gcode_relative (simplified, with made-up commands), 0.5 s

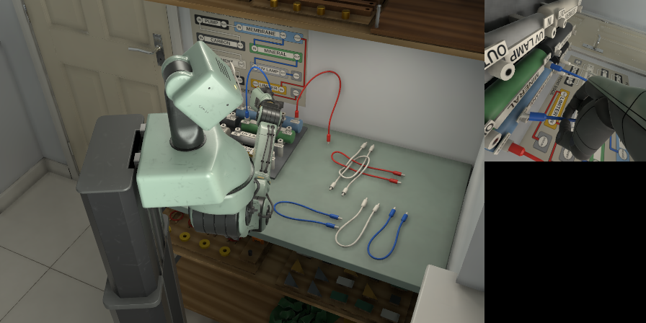R 256 826 162, 60 72 -34, -77 64 0, 0, tips 23 46 129, 25 64 130, 8 54 76, -13 52 67. Base. Camera 136 -785 1249, -1 76 -65, 100 -3 -4

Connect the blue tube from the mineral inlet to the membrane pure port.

G91 G1 X-4.7 Y-0.4 Z-8.7 A0.0 B0.0 C0.0 S0.3
